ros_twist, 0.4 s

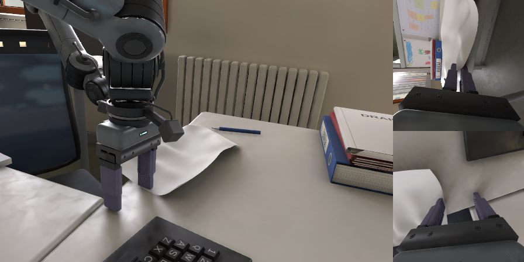R 435 -143 14, -1 -2 -100, -31 -95 2, 69. L 417 117 21, 91 -23 -34, -33 9 -94, 13. Base. Camera 608 -538 291, -16 92 -36, 98 20 7

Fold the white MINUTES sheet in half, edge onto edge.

right_twist: {linear: {x: 0.000, y: -0.001, z: 0.001}, angular: {x: 0.00, y: 0.00, z: 0.00}}
right_gripper: {position: 0.069}
left_twist: {linear: {x: 0.011, y: 0.047, z: 0.003}, angular: {x: 0.00, y: 0.00, z: -0.01}}
left_gripper: {position: 0.012}
cmd_vel: {linear: {x: 0.000, y: 0.000}, angular: {z: 0.000}}
